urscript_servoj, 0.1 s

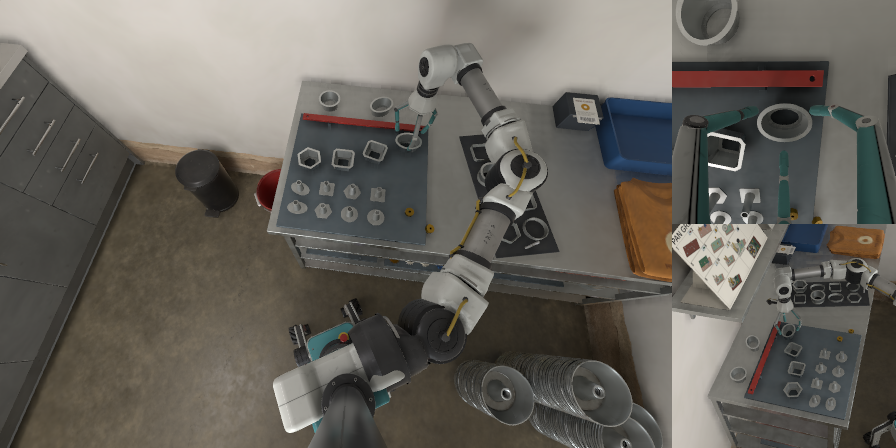R joints 111 60 -106 56 -83 92 -35, 624 -525 70, 0 0 -100, -87 -49 0, 89, tips 0 -51 200, 45 25 200, -44 25 200. Torso joints 276. Base. Camera 116 -32 914, 33 -13 -93, -38 -92 0
servoj([1.9310, 1.0500, -1.8463, 0.9728, -1.4421, 1.5992, -0.6056])
rq_move(125)
set_thumb([0.000, -0.051, 0.200])
set_index([0.045, 0.025, 0.200])
set_middle([-0.044, 0.025, 0.200])
set_torso([0.276])
set_base([0.000, 0.000, 0.0000])

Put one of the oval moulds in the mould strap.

servoj([1.8872, 1.0553, -1.8464, 0.9783, -1.4382, 1.5558, -0.6122])
rq_move(124)
set_middle([-0.044, 0.026, 0.200])
